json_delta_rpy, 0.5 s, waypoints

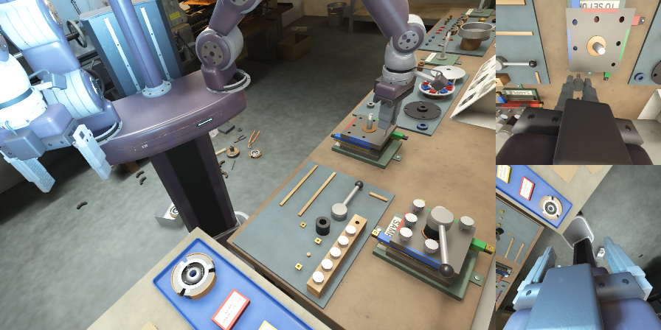R 330 -207 330, 0 0 -100, -34 -94 0, 94. L 369 499 142, -1 -1 -100, -20 98 -1, 21. Base. Camera 790 -48 613, -71 23 -67, 45 88 -16

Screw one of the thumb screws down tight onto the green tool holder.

{"right": {"position": {"x": 0.0, "y": 0.2, "z": 0.0}}, "left": {"position": {"x": -43.9, "y": 66.9, "z": -7.3}, "rotation": {"roll": 0.8, "pitch": 0.0, "yaw": 29.9}, "grip": 0.00}, "base": {"forward": 0.1, "left": 0.0, "turn_left": 0.0}}
